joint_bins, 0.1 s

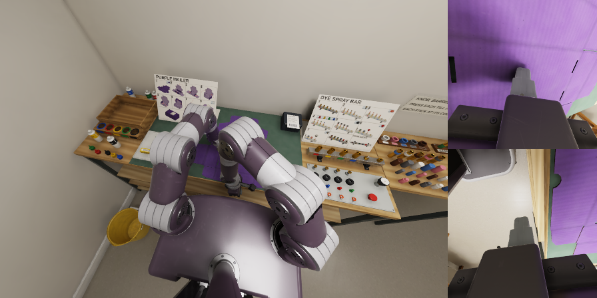R joints -51 39 33 108 -40 15 1, 247 -20 899, 0 -27 -96, 100 0 0, 0. L joints -6 49 42 71 76 28 -64, 481 46 868, 12 -47 -87, 0 -88 47, 0. Torso joints 822. Base. Camera 9 14 1683, 52 10 -85, 19 -98 0

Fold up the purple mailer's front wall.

128 127 128 128 127 128 129 0 125 124 134 129 135 127 123 0 128 128 128 128
